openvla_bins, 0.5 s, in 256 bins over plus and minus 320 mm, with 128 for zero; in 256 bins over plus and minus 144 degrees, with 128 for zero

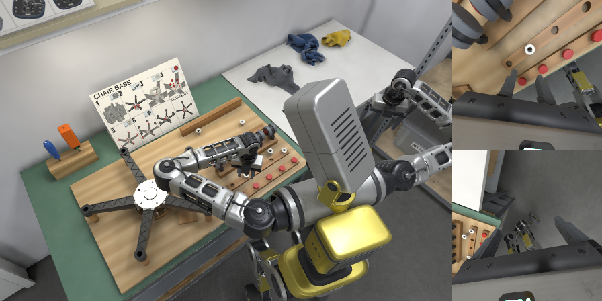R 582 -107 1137, 1 58 81, 96 23 -17, 110. L 80 96 1171, 0 58 81, 98 17 -13, 39. Base. Camera 1124, -1 -58 -81

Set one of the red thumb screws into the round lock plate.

128 128 128 128 128 128 255 144 138 136 128 126 126 90 128 128 128
